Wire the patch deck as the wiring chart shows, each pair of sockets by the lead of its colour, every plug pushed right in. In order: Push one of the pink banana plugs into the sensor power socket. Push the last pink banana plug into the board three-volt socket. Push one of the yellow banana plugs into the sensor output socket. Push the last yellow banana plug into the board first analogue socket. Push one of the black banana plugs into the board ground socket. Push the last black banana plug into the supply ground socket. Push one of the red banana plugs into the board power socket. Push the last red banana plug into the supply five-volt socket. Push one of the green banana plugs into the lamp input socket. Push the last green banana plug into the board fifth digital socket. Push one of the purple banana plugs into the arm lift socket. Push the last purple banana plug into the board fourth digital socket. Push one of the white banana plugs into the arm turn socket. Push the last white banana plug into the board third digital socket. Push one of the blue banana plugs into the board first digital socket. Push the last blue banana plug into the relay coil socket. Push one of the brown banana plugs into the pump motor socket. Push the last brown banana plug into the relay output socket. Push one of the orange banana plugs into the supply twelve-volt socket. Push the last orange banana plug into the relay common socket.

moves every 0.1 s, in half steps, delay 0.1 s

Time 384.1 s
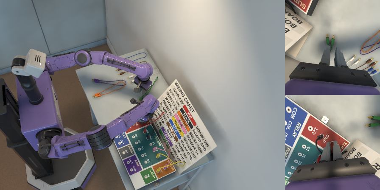C558 R517849426484599506534500594011e467773366 L519844470500600500421500561018e437789490

hold
hold
R498498501500500500514
R498498501500500500512
R500496500
R500484500
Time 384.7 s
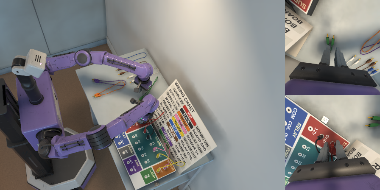C558 R517849426484599506534500594022e467773366 L519844470500600500421500561018e437789490

R502464499
R500426500e487482495
R499394498
R502380490
R505388478
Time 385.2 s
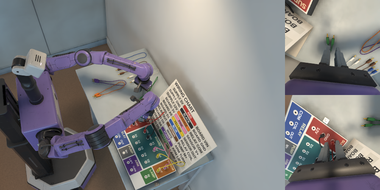C558 R517840426484599506534500594023e466771365 L519844470500600500421500561018e437789490

R510418464
R513450458
R512478464
R509492476
hold
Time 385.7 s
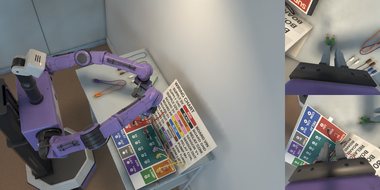C558 R519824420484599506534499594023e462767363 L519844470500600500421500561018e437789490

hold
R500500500
hold
hold
L490506489500498500500
L480516476
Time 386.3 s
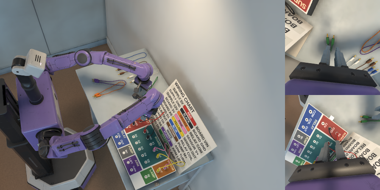C558 R519824418484599506534500594023e462767363 L519844470500600500421500561018e437789490

L468544460
L460570453e492484519
L466584461e497500517
L479582474
L495558494
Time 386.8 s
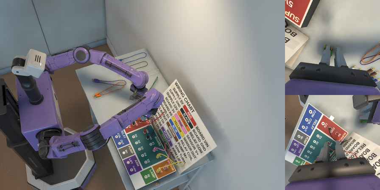C558 R519824418484599506534500594023e462767363 L513855463500600501420500560018e435786492

L505534506
L512512516
L515504522
L514500520
L509500515
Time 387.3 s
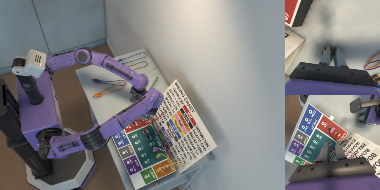C558 R519824418484599506534500594023e462767363 L514861465500600500420500560018e436789493

hold
hold
hold
L500500500500498500482
hold
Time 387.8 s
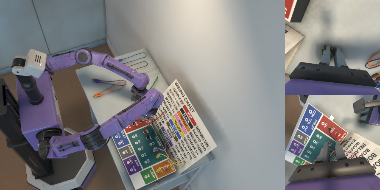C558 R519824418484599506534500594023e462767363 L515861466500600500420500560017e437790493

hold
L500500500500500500500
L500498500
L500492500
L500482500
L500470500
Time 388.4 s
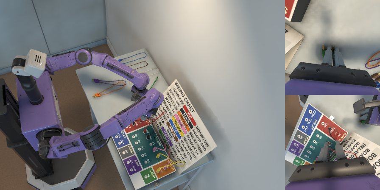C558 R519824419484599506534500594023e462767363 L515860466500600500420500560010e437790493

L500464500
L500468500
L500478500
hold
hold
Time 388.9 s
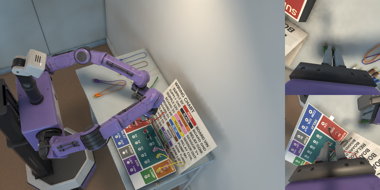C558 R519824418484599506534500594023e462767363 L515855466500600500420500560010e436788493

hold
L500482500
L500460500
L500418500500502500500
L498382501497506499500
L489348505494520496500e480454505
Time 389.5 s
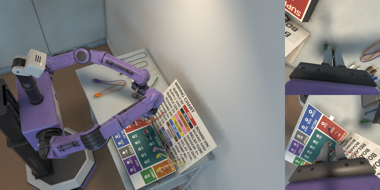C558 R519824419484599506534500594023e462767363 L515850466500600500420500560010e435786492

L477334513487536495500e470448525
L455346530482558491500e450434572
L433370549476574487500e431434612
L411412564474586482500e411448653
L397448573474590477500e399476669
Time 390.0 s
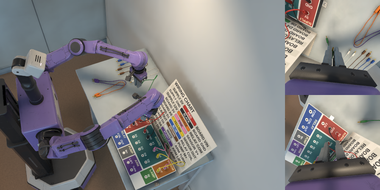C558 R519824418484599506534500594023e462767363 L510820470504600491439509578010e428775500

L390476576476592474500e391508673
L387490575477590469500
L388496577479590466500
L388498577479588461500
L388498577480586458500
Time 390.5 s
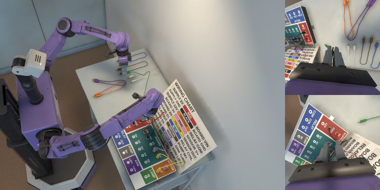C558 R519824418484599506534500594023e462767363 L490813484511595470498530595010e407775532

L388498577480586454500
L389498579483584450500
L389498579484582448500
L389498579486578442500
L392498575488576442500
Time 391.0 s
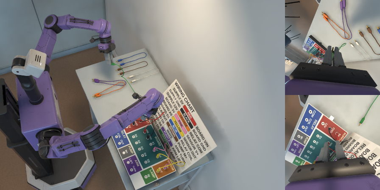C558 R519824419484599506534500594023e462767363 L468812500518585451559531574010e382791552

L398498570488570442500
L414498556490560447500
L446498521492544460500
L483500482496530473500
L521500432498516486500
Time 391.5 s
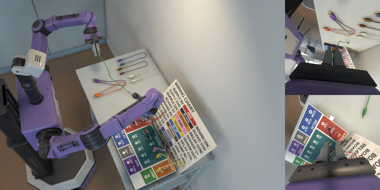C558 R519823419484599506534500594023e462767363 L449812513522573435592506538010e361805556

L552500398499508494500e558478501
L567500375
L574500366
L576500362
L577500360
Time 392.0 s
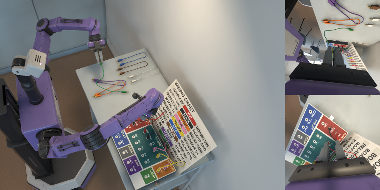C558 R519824419484599506534500594023e462767363 L458812495521571433595501531010e371801556

R496496500504506500500 L578500361
R489494501508514503500 L578500361e614460460
R475486503517530508500e488492455 L578500361e614464451
R461478503526546512500 L577500360e615466439
R449468504535560519500 L577500360e612464427
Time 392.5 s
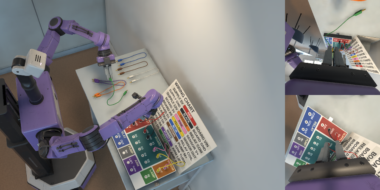C558 R518823419484598510540497592023e461766360 L473812468521571433595501531010e393792549

R440462504541570525500 L577504360e607468418
R436458506543574535500 L576516360e604476411
R435456507544574541500 L576534365e599490409
R439456507541568545500 L569550379e586504415
R443460505537560545500 L558560398
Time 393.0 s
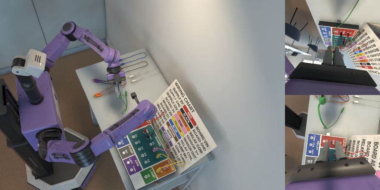C558 R506815420480586547581488558023e452764338 L489815438521571433595501531010e419786529

R453466504530546539500 L539550428
R464474504523534531500 L522534458
R478484504 L512516483
hold
R495496503502502504500
